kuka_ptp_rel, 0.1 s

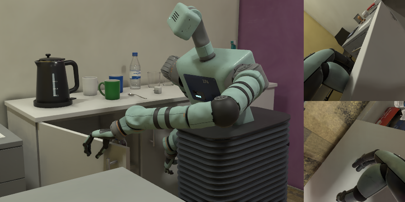R joints -27 16 -13 115 15 -102 65, 46 -329 371, -83 -16 -54, 54 -49 -68, 59, tips 13 4 105, 17 75 105, 4 76 105. L joints 96 51 -75 94 -148 35 -142, 688 -2 670, 25 -26 -93, -68 64 -36, 16, tips 13 -25 105, 18 -54 105, 4 -54 105. Torso joints 30. Camera 1259 1123 1097, -58 -79 -19, -81 59 0

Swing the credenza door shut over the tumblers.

R: GRIP(60.2)
L: PTP_REL {A1 0.00, A2 0.97, A3 -0.80, A4 3.50, A5 0.86, A6 -0.94, A7 -1.11}
L: GRIP(16.3)
